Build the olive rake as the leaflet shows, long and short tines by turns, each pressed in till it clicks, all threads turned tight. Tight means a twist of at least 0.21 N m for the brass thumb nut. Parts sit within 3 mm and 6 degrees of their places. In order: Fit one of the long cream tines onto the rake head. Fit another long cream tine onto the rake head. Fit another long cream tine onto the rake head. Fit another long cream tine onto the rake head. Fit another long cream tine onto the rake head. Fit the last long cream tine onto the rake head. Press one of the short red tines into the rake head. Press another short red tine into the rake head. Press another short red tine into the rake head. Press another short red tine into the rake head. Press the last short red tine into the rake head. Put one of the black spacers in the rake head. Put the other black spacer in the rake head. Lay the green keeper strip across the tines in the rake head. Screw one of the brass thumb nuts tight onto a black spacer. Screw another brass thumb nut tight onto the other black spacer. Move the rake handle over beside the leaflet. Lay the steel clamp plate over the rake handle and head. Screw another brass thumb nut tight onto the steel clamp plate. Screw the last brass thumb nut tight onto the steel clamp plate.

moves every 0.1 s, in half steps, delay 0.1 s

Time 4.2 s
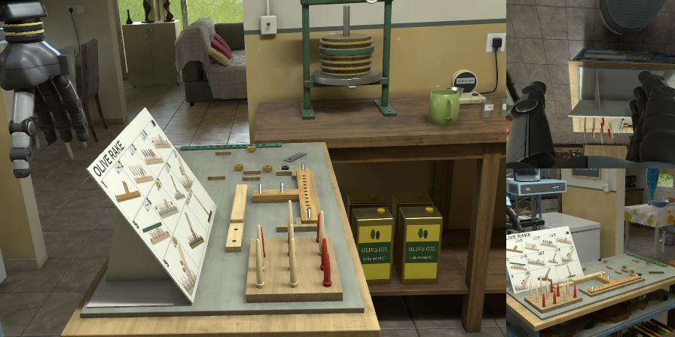C520 R407568470499600500504500600152t500408676i530590678m500590678r470590678e366397507

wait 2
R500498500
Re492504506
Re489508512
Re487510513
Re487508513
Re484512515
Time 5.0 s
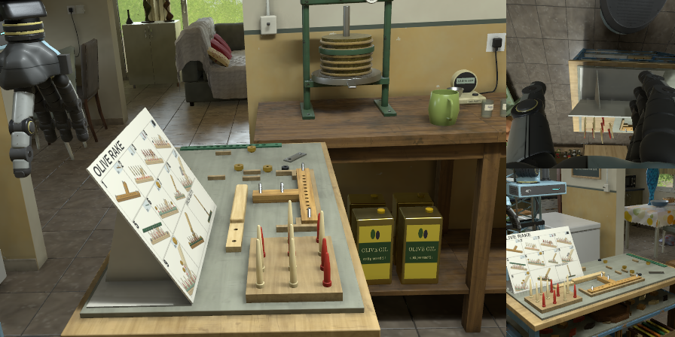C520 R407568470500600500504500600152t500408676i530590678m500590678r470590678e363399509

R500498500e481514518
Re479516519
Re478518520
Re479520522
Re479520522
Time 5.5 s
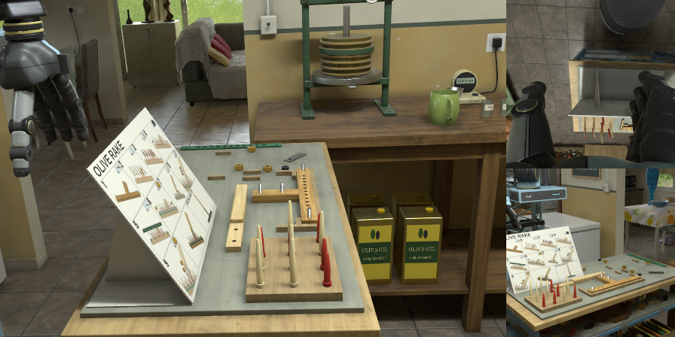C520 R407568470500600500504500600152t500408676i530590678m500590678r470590678e358404515

Re481522521
Re478522520
Re478524520
Re479524522
R500500503e481524521
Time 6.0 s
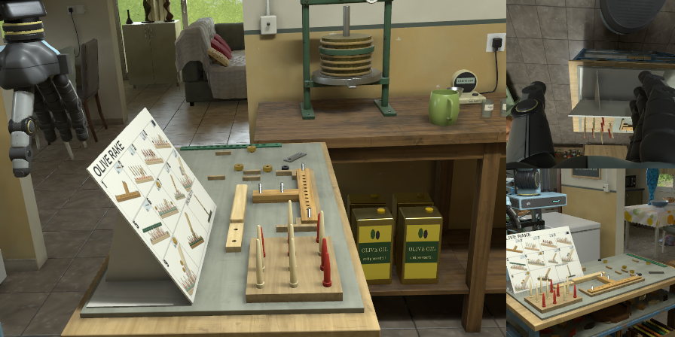C520 R407568470500600500504500600152t500408676i530590678m500590678r470590678e352410520

Re481524521
Re484524518
Re487522516
Re489518512
R500502500e493514508
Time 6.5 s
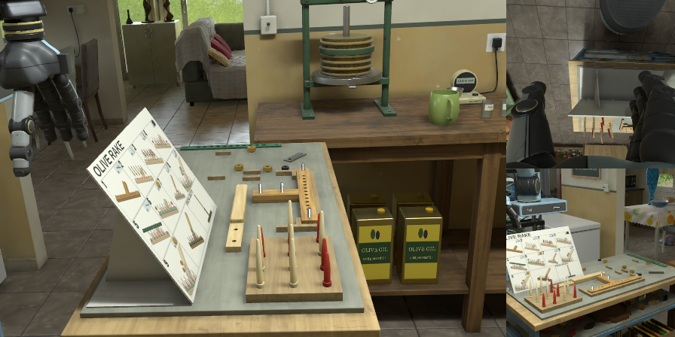C520 R407568470500600500504500600152t500408676i530590678m500590678r470590678e347416525

Re495510507
hold
hold
hold
hold
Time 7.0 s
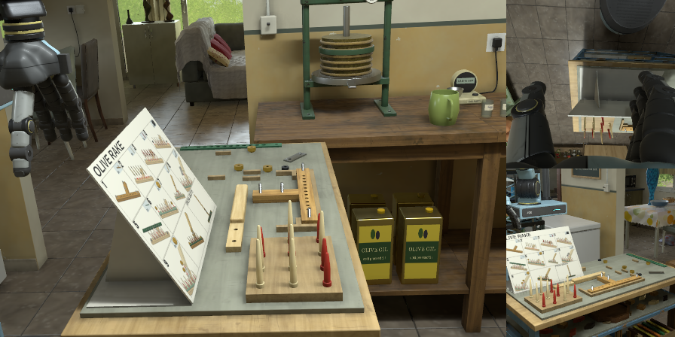C520 R407568470499600500504500600152t500408676i530590678m500590678r470590678e347417526

hold
R496500501 B502500500
R487500500 B506500500
R483502501 B509500500
R478502502 B511500500
R474500503 B513500500
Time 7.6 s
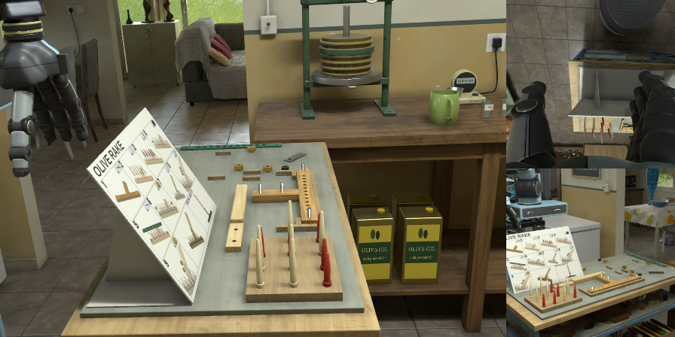C520 R407569470499600500504500600152t500408676i530590678m500590678r470590678e348416526

R473500501 B514500500
R476500502 B514500500
R476500502 B512500500
R480500501 B510500500
R484500500 B508500500
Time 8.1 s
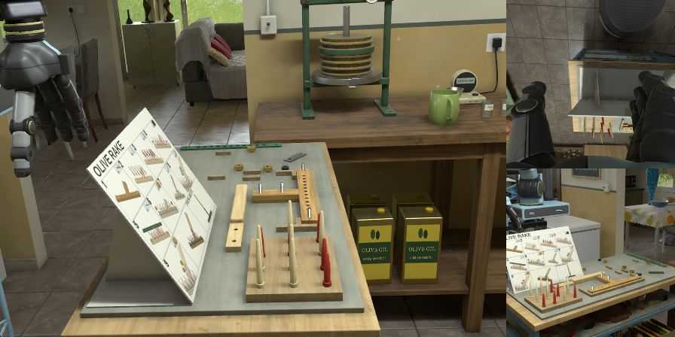C520 R407568470499600500504500600152t500408676i530590678m500590678r470590678e352415527

R490500500 B505500500
hold
hold
hold
hold
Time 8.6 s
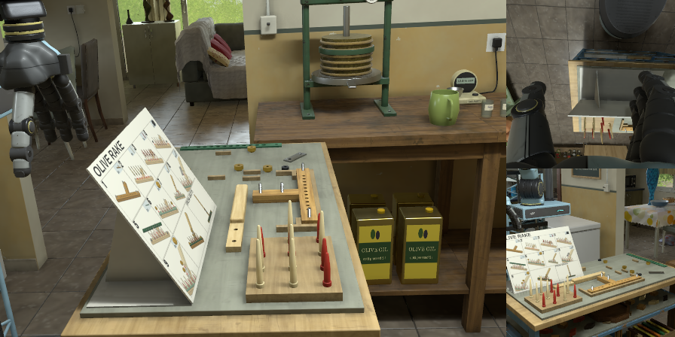C520 R407568470499600500504500600152t500408676i530590678m500590678r470590678e352415528

hold
R500500500
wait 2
Ri500501499r500501499
Ri500509496r500509496
Ri500517491r500517491
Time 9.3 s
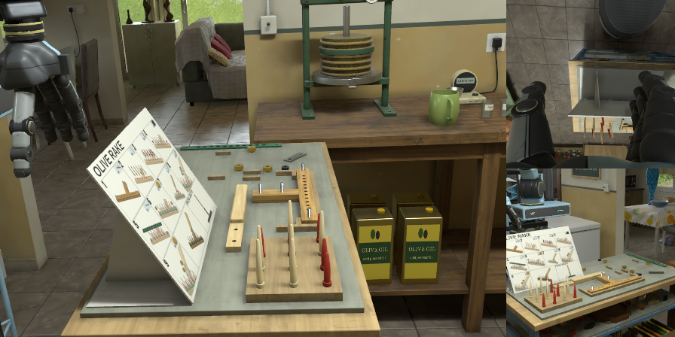C520 R407568470499600500504500600152t500408676i530591678m500590678r470591678e353415527

Ri500524487r500524487
Ri500519488r500519488
Ri500516489r500516489
Ri500512490r500512490
Ri500508494r500508494
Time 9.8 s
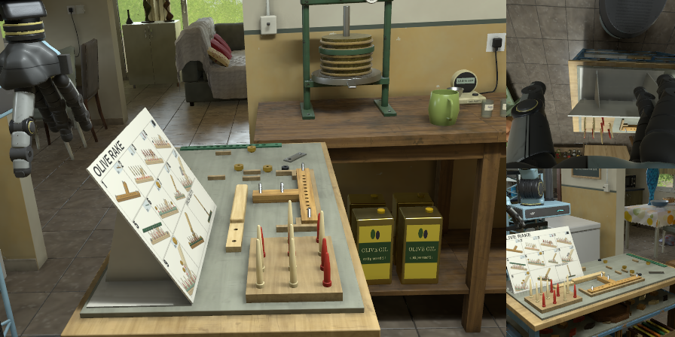C520 R407568470499600500504500600152t500407676i530617663m500590678r470617663e352415527

Ri500506496r500506496
R500494500t500503500m500498500
R500478500t500506500m500494500
R504464502t500509500m500491500
R512456506t500510500m500490500
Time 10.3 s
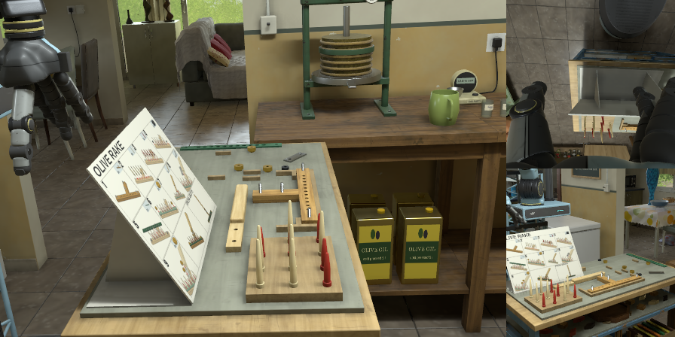C520 R407565470499600500504500600151t500412676i530624658m500586679r470624658e351413530

R523456510t500510499m500490499
R534456511t500509499m500489499
R543462512500506500500t500507500m500489500
R551484516503518500500t500506500m500489500
R558506518504528499500t500506500m500489500
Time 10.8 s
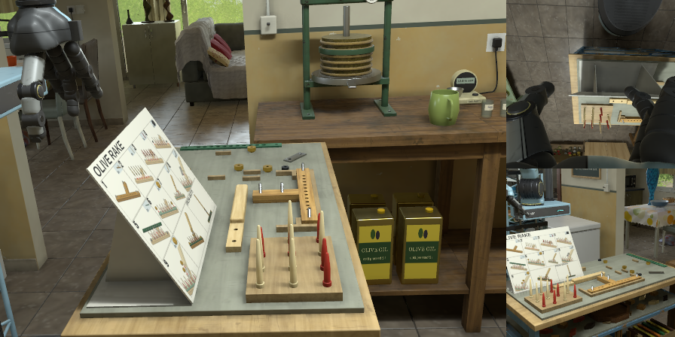C520 R415554473500600500508500600122t500424676i530624658m500569678r470624658e351412534

R562516517503530500500t500507500m500489500
R562516520502528499500t500508500m500489500
R563518521502524499500t500508500m500488500
R565520520502522499500t500509500m500488500
R566520519502520499500t500509500m500488500
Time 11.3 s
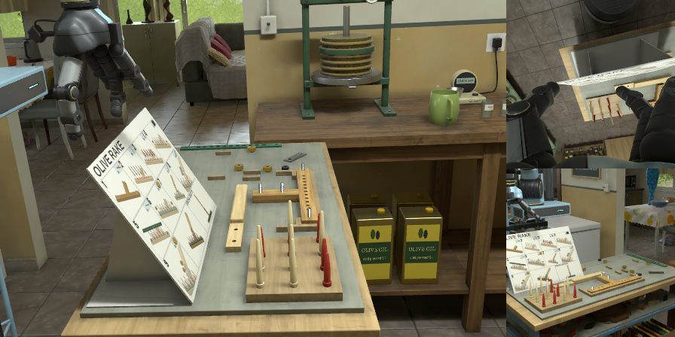C520 R432559478500600502533498594096t500434676i530624658m500553678r470623658e362417531

R565520520503520498500t500509499m500488500
R565518520502520496500t500509500m500488500
R565520520500520497500t500509500m500488500
R565520520502522499500t500510500m500488500
R566520522502522499500t500510500m500488500
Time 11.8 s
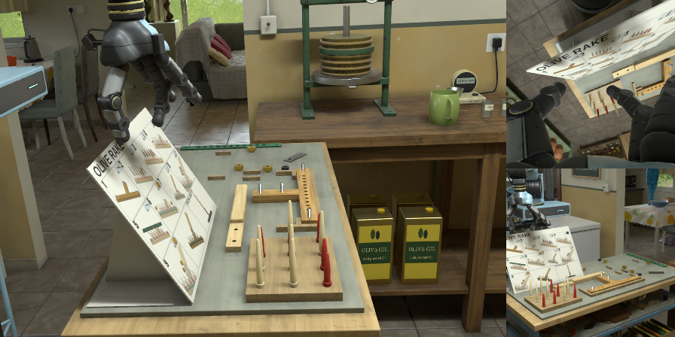C520 R450564483501600504551496586067t500446676i530623658m500536678r470623658e374422529

R565520520500520497500t500511500m500488500
R565520520500520497500t500512500m500495500
R565518520500520497500t500512500m500495500
R565520520500522497500t500512500m500497500
R565520520502522496500t500512500
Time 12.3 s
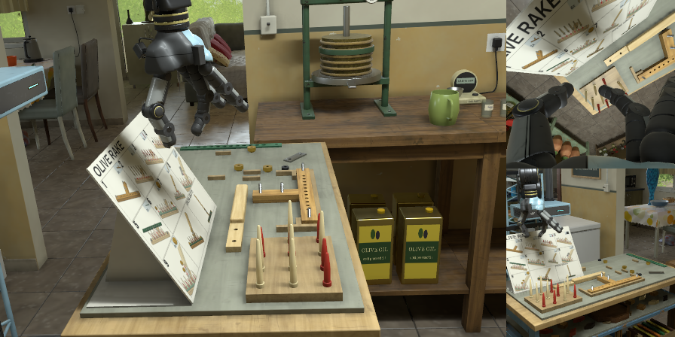C520 R468570489503600504567495574040t500461676i530623658m500524678r470623658e387429530

R566520522503520498500t500513500
R565518520500520497500t500503499i500501499m500495499r500501499
R565520520500522497500t500511496i500498501m500482493r500498501
R564520523500522497500t500502500i500501499m500501500r500501499
R565520520500520497500t500501500m500502500
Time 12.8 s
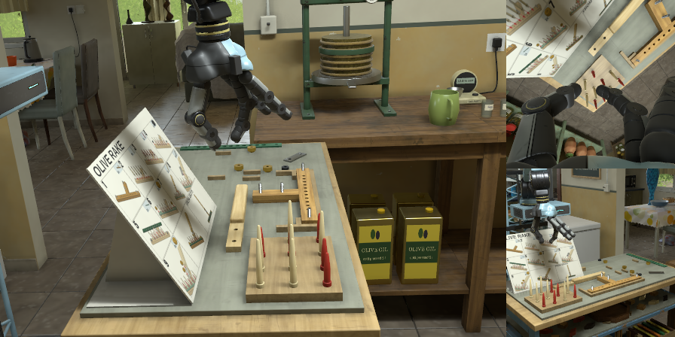C520 R486575494505600505581493558016t500474675i530621660m500513675r470621660e399438532

R565520520500520497500t500508498i500502498m500494498r500502498
R562520520500522497500t500500501i500504496m500505502r500504496
R558524518500524497500t500501500i500503497m500501500r500503497
R552530517500524497500t500498502i500505496m500509503r500505496e539534520
R545536515500520497500e538534518
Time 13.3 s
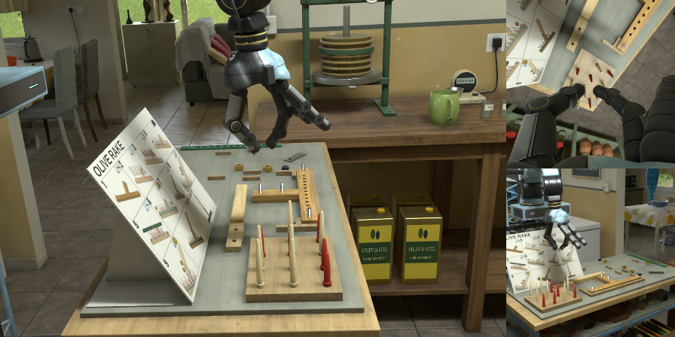C520 R502581500508600504592492539017t500477675i530620661m500517677r470620661e410447536

R538538513500514497500i500505496r500505496
R532544511i500502498r500502498
R525550506
R517554505r500501499
R507552502i500502498
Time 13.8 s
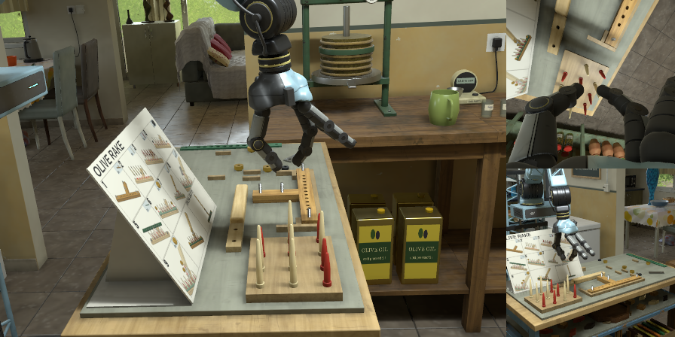C520 R511593502509600503594491531022t500476676i530623659m500521678r470623659e419458537

R501548502i500503497
R500540500
R500534500
R500524500
R500512500
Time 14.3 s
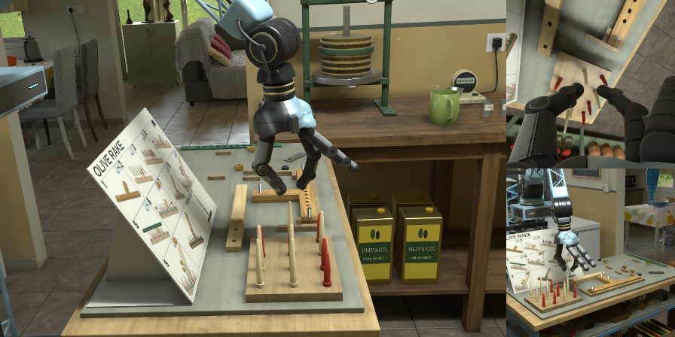C520 R512605503509600503594491532022t500476676i530622659m500521678r470623658e422463535

hold
hold
R496520495t500501500i500502498m500499500r500501499
R493542491i500504497r500502498
R494562492
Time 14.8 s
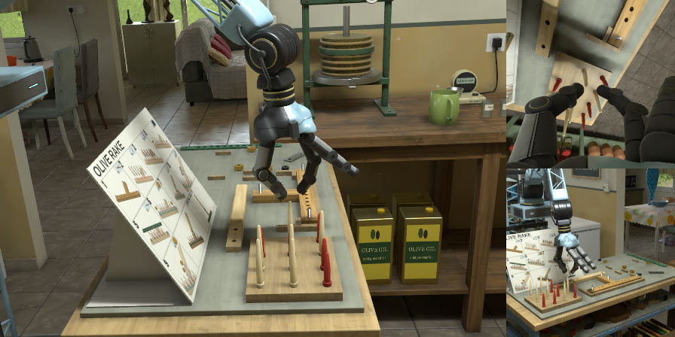C520 R511609502509600503594491532021t500476676i530622660m500521678r470623658e424466534

R498566497t500501500i500503497
R498558501i500501499
R500540500
R502520499
R500506500
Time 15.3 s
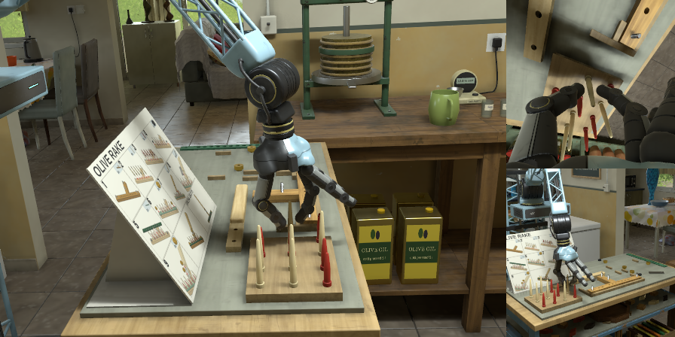C520 R511623501509600503594491532020t500477676i530625657m500520678r470623659e428474532

hold
Rt500502500m500499500r500502498
Rt500505500m500495500
Rt500505500
Rt500505500m500495500
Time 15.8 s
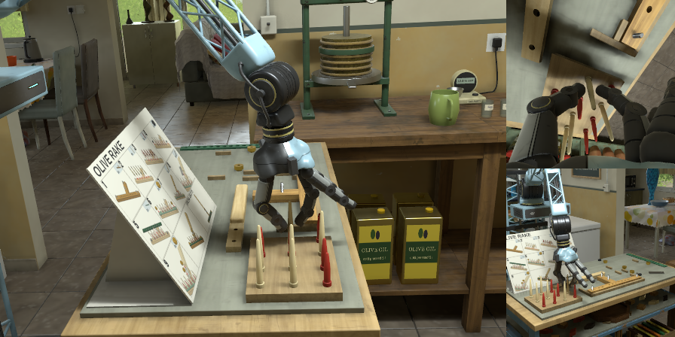C520 R511623501509600503594490532013t500480676i530625657m500517678r470622659e427474532

Rt500505500m500495500
Rt500505500m500495500
Rt500501500m500499500
Rt500512494i500496503m500482491r500500499
Rt500523488i500493506m500465479r500497502
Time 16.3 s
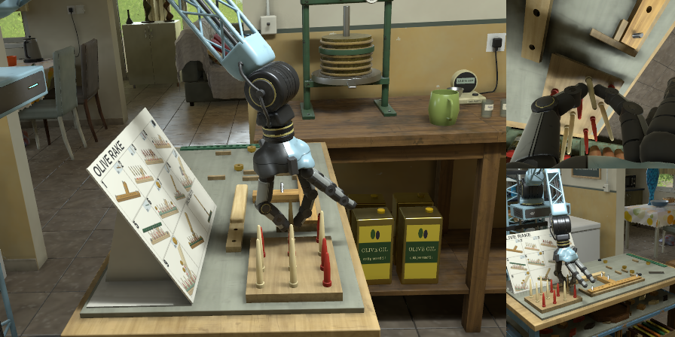C520 R511623501509600503594490532007t500484676i530624657m500514678r470622660e427474532

Rt500531481i500493506m500454468r500494505
Rt500530483i500492506m500455470r500494505
Ri500492506r500495504
Ri500492506r500495503
Ri500492505r500496503
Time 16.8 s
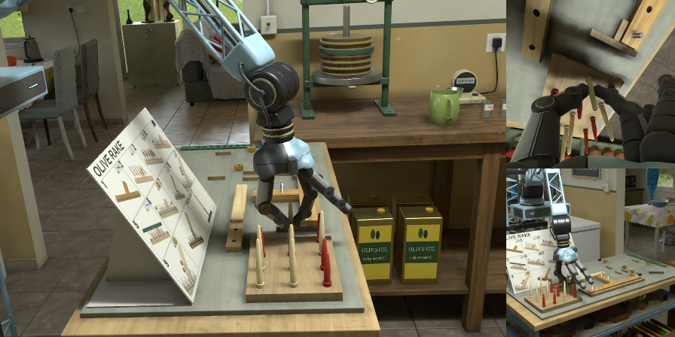C520 R511623501509600503594490532003t500486675i530613666m500513677r470611668e427474532

Ri500492505
R500496500i500492505r500496502
R500476500i500492505r500498501
R501454504i500492505
R507440528500506500500
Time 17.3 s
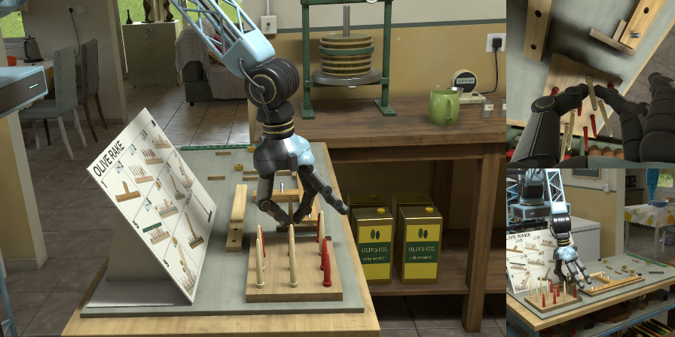C520 R511618502509600503594490532003t500486675i530601674m500513677r470603673e426470532

R515442554500514500500
R525462580500520500500e506478572
R531484593500524500500
R533494599500526500500
R532496597500526500500
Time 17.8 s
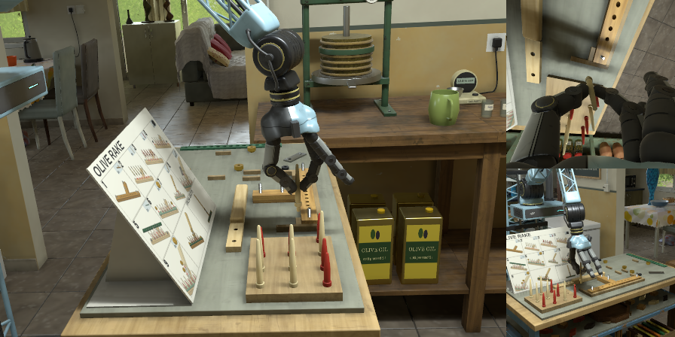C520 R518610522510599501599490513003t500486675i530598676m500513677r470603674e427465550

R530498592500524500500
R526506581500522500500
R517520553500514500500
R509528524
R502520506
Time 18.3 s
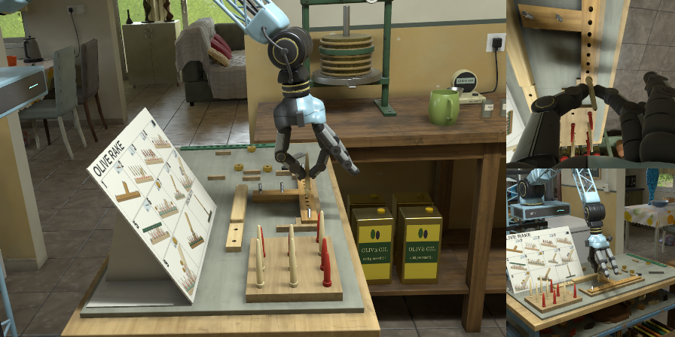C520 R523613540510600499599490497003t500486675i530598676m500513677r470603674e431469564

hold
hold
hold
R500514497
R499526496
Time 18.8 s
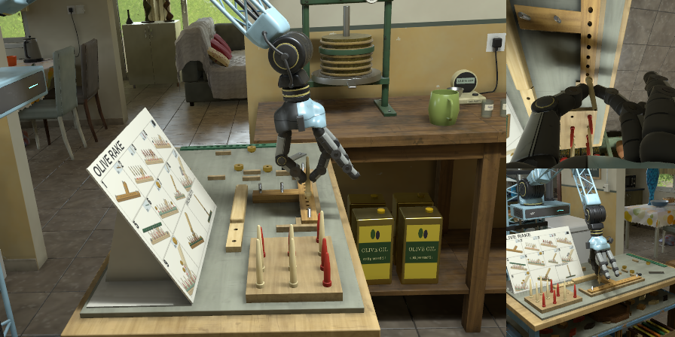C520 R523615540510599499599490498003t500486675i530598676m500513677r470603674e431470563

R499528496
R500522497
R500522500
R498526501
R500528500
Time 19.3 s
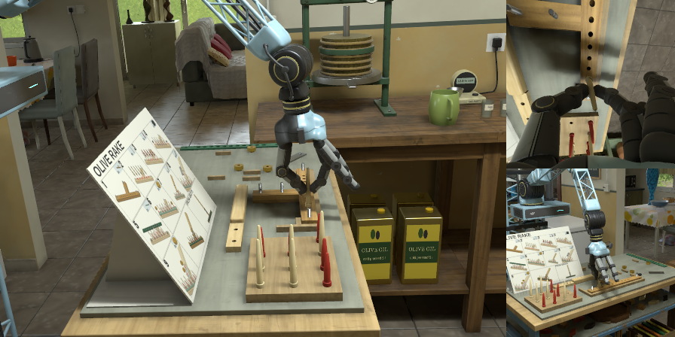C520 R523622539510600500599490498003t500486675i530598676m500513677r470603674e433475563

R500524500
R498522501
hold
hold
hold
R500510500t500515493m500475488r500503498
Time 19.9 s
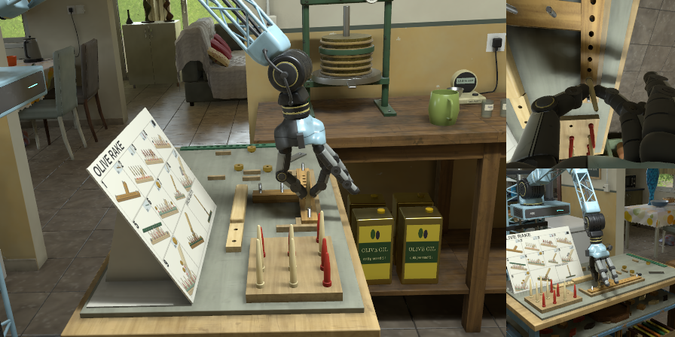C520 R523623539511599500599489498003t500487674i530598676m500513677r470603674e434476562

R500504500t500499500m500499500r500501500
R500502500m500500501
Rm500501500
Rt500500499
R501496502t500499500i500502499m500500499
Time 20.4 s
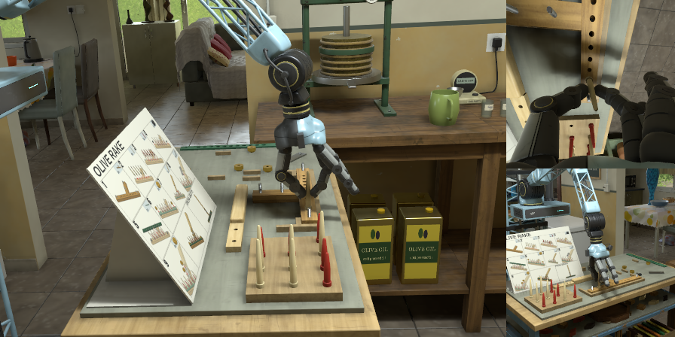C520 R523623539510599500599490498008t500485674i530598676m500516678r470603673e434475562

R501474502t500495500i500505497m500504499r500503498
R500448497t500492501i500514491m500506500r500512492
R498422488t500491501i500515490r500513491
R499412473501502502500t500495501i500516489m500503501r500512492e475454497
R502428442501510502500t500498501i500514490r500507495
